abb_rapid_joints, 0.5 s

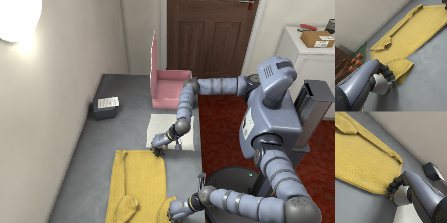R joints 82 5 -86 94 45 -90 83, 527 99 815, 0 0 -100, 100 8 0, 0, tips 16 42 123, 21 56 125, 4 56 124, -12 53 122, -28 55 110. L joints 5 118 -27 132 57 -32 68, 410 396 816, 0 0 -100, -100 -9 0, 0, tips 16 -43 122, 21 -57 124, 4 -55 123, -12 -54 122, -28 -56 109. Torso joints 533. Base. Camera 411 864 1879, 7 -71 -70, -99 -11 1
T_ROB_R: MoveAbsJ [82.0,5.0,-85.6,94.3,45.3,-89.6,82.6], vmax, fine, tool0;
T_ROB_R: g_MoveTo 0.0;
T_ROB_R: Set_thumb [15.8,41.6,122.5];
T_ROB_R: Set_index [20.7,55.8,124.7];
T_ROB_R: Set_middle [3.9,56.0,123.9];
T_ROB_R: Set_ring [-12.2,53.1,121.6];
T_ROB_R: Set_little [-27.9,54.8,109.5];
T_ROB_L: MoveAbsJ [4.7,118.5,-27.3,132.3,56.8,-31.7,68.1], vmax, fine, tool0;
T_ROB_L: g_MoveTo 0.0;
T_ROB_L: Set_thumb [16.0,-42.7,122.0];
T_ROB_L: Set_index [21.2,-56.9,124.1];
T_ROB_L: Set_middle [4.2,-55.1,123.4];
T_ROB_L: Set_ring [-12.4,-54.3,121.7];
T_ROB_L: Set_little [-28.0,-56.4,109.2];
Set_torso [533.0];
Set_base [0.0,0.0,0.0];

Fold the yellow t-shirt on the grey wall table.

T_ROB_R: MoveAbsJ [82.7,4.7,-84.1,92.8,47.9,-90.2,80.8], vmax, fine, tool0;
T_ROB_R: Set_thumb [16.8,53.0,118.4];
T_ROB_R: Set_index [20.4,49.1,122.5];
T_ROB_R: Set_middle [3.9,53.5,123.7];
T_ROB_R: Set_ring [-12.2,52.1,121.6];
T_ROB_R: Set_little [-27.9,55.2,109.5];
T_ROB_L: MoveAbsJ [3.2,125.3,-23.5,130.5,69.3,-28.2,61.8], vmax, fine, tool0;
T_ROB_L: Set_thumb [16.9,-52.2,118.1];
T_ROB_L: Set_index [20.8,-50.9,122.0];
T_ROB_L: Set_middle [4.2,-54.7,123.3];
T_ROB_L: Set_little [-28.0,-55.4,109.2];
Set_base [0.2,0.0,0.0];
